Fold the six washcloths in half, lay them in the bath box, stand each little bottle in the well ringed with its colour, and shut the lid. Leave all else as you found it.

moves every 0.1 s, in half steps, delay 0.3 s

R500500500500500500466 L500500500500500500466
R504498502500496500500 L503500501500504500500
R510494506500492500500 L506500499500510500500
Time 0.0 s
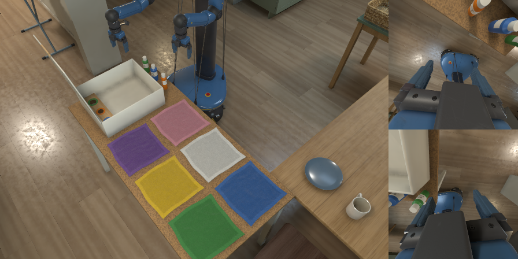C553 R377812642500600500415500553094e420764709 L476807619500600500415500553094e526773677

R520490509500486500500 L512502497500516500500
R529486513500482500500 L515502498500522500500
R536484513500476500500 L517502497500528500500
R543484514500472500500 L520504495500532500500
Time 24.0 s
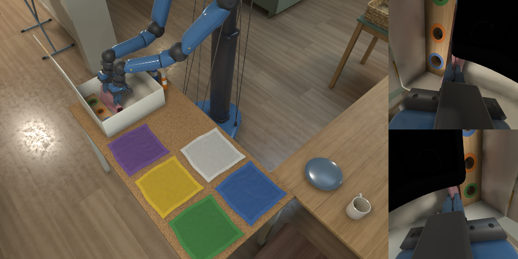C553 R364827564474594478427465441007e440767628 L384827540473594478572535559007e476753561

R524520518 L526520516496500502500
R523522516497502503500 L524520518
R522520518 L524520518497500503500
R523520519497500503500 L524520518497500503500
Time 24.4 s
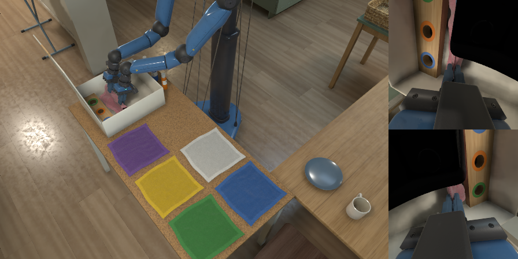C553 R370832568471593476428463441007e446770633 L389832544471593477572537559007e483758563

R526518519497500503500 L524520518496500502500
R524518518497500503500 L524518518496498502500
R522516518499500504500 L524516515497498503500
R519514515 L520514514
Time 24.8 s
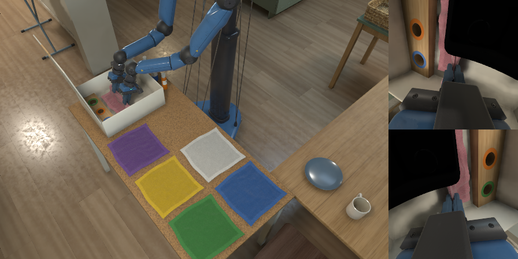C553 R374836572470592475429461442007e452772638 L394836548469592475571540558007e489762565

R515510510499500502500 L515512510
R512508507 L511508506497500500500
L507504504
hold
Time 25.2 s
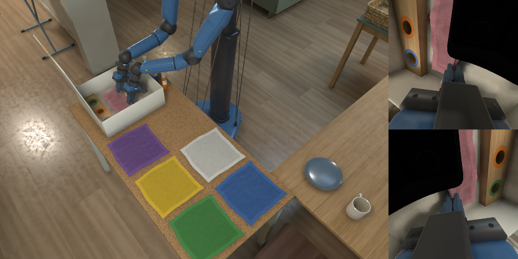C553 R379840576468591474430459442007e457773642 L398840552468591474570541558007e494765567

hold
hold
R502500501499500502523 L501500498500500500523
hold
hold
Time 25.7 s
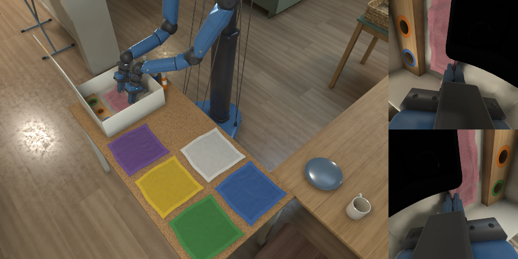C553 R380841576468591474430459442007e458773643 L399841553468591473570542558007e495765567

hold
hold
hold
hold
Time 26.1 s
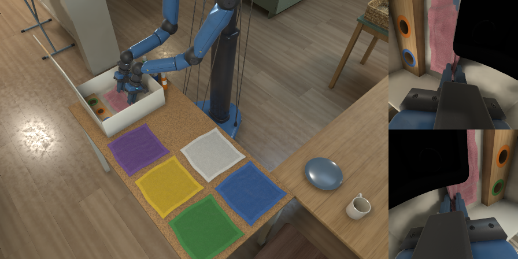C553 R380841577468591473430458442022e458774644 L399841552468591474570542558019e495765567

hold
R506498502 L505498504
R514498509 L512498510
R520494517 L522494518
R526486522501500498500 L528486523501500498500
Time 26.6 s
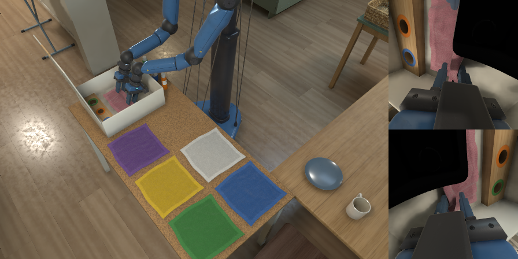C553 R380841577468591473430458442030e458774644 L399841552468591473570542558030e495765567

R528474523504500495500 L528472520503500497500
R520456517505500494500 L520456517504500495500
R509446508505500494500 L511446509505500494500
R501442498506500492500 L500444500506500492500
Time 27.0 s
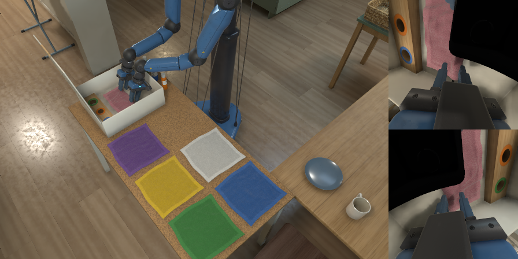C553 R385838581469591474429459442030e462774647 L404838556468591474571541558030e500768568

R495442493506500492500 L495442493506500492500
R492442491506500492500 L495442491506500492500
R495442488508500491500 L496442486508500491500
R498442483508500491500 L496442483508500491500
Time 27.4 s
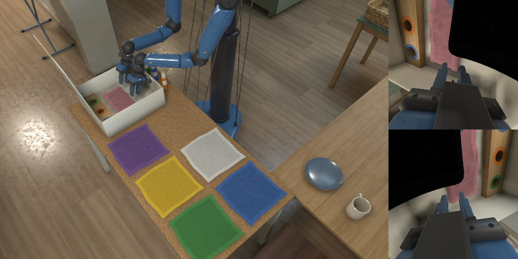C553 R387828582473593477428464441030e463774648 L406828558472593477572536559030e502768568

R501450477508500491500 L501450480506500489500
R502458476506500492500 L503458477506500489500
R502466478505500494500 L502466478505500494500
R504474483504500495500 L502474481504500495500
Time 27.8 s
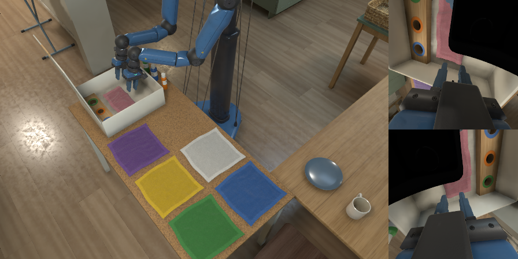C553 R386814579479596483426473439030e457773642 L405814555479596483574527561030e498767567

R503484490503500497500 L502484488503500497500
R501492496 L501492496
hold
hold
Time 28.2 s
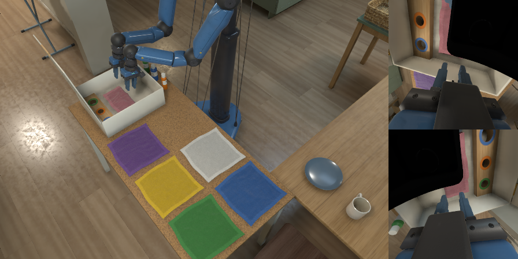C553 R386807574484598486425479438030e451772636 L406807550484598487576521562030e494765564

hold
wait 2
B500509501
B501523502
B502538503
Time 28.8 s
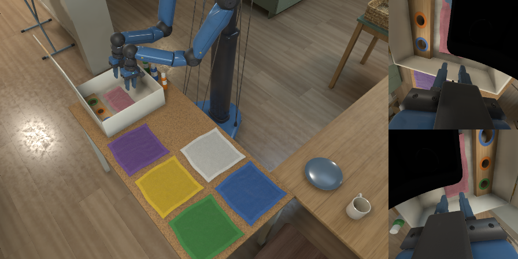C553 R386806574484598487424479438030e451771635 L406806550484598487576521562030e494765564

B503546504
B503546505
B502538504
B501524502
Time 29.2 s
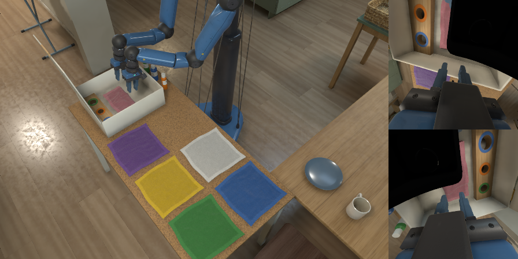C553 R391807568485598486425479438030e456771628 L410807544484598486576521562030e499765557

hold
hold
hold
hold
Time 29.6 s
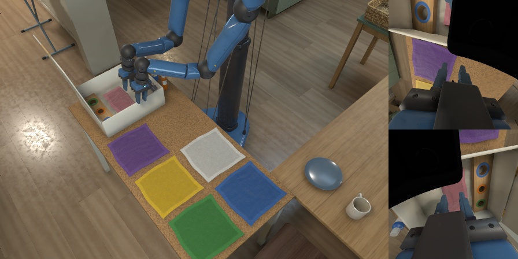C553 R404806548483598487426479436030e466771613 L424807525483598488575521563030e510765542

hold
hold
hold
hold
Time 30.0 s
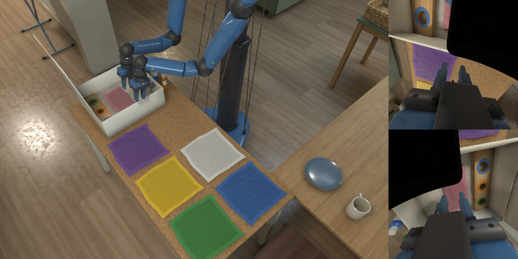C553 R401807553485598486425479437030e465771614 L421807529484598486575521563030e509765543

hold
hold
R500498487501500498530 L499498486501500498530 B500500500
R503494466503502497500 L501494464503502497500
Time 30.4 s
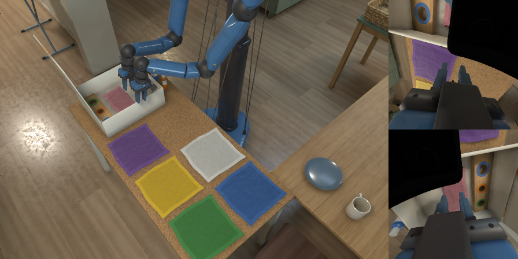C553 R403806550484598487426479437030e465771613 L423807526484598487575521563030e509765543

R503492447504502495500 L503492447504502495500
R503492437505502494500 L502494436505502494500
R503492429505502494500 L500492426505502494500
R504490422506502492500 L501490419505502494500
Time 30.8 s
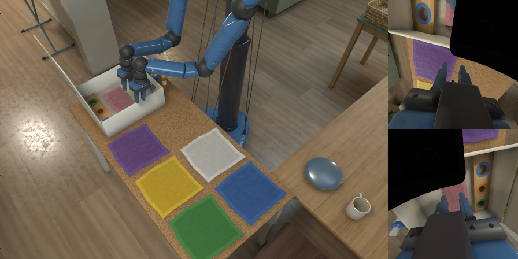C553 R402806548485598487425480437030e464770611 L422806524485598488575520563030e508764541

R505490417505504491500 L503490416505502491500
R507492414505504491500 L507492414505502491500
R510494414505502494500 L507494411505502494500
R511494413504502495500 L509496413505502494500
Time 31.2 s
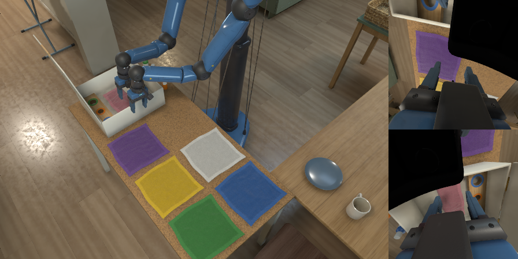C553 R403804532490599492423487437060e457765598 L422804508489599492577513562060e504761534

R512496415504502495500 L510496414504502495500
R510496417502500494500 L509496416502502494500
R511498425502500494500 L510496424502502494500
R510498435503502497500 L509496434503500497500
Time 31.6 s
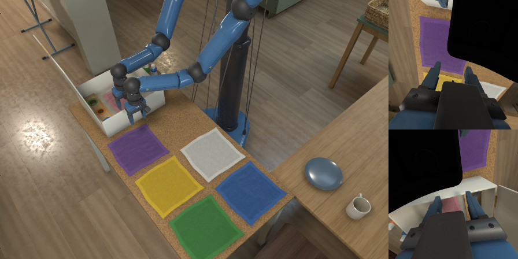C553 R405803513495600497421494439060e451754582 L424803489495600497579506561060e499755523

R509498450503502497500 L509498450501500498500
R507498464 L507498464501500498500
R504498483 L506498481
L501498496
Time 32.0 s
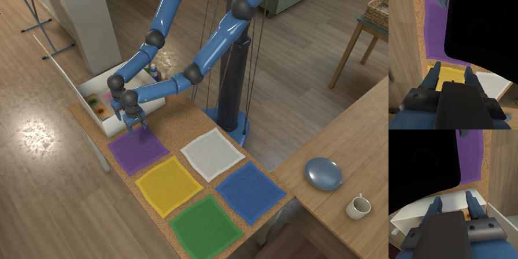C553 R407803496499600499420499440060e446738566 L426803472499600499579501561060e495747513

hold
hold
R500500500
hold
